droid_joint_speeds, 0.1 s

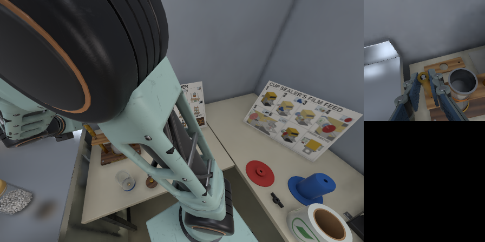R joints -51 16 -5 112 -65 41 -78, 531 277 267, 73 -12 -67, -16 -99 1, 19. Torso joints 281. Base. Camera -9 96 669, 61 -34 -71, -48 -88 0

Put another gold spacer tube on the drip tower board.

[-0.04, 0.08, -0.02, 0.08, -0.16, -0.06, 0.23, 0.94, 0.000, 0.000, 0.000, 0.00]
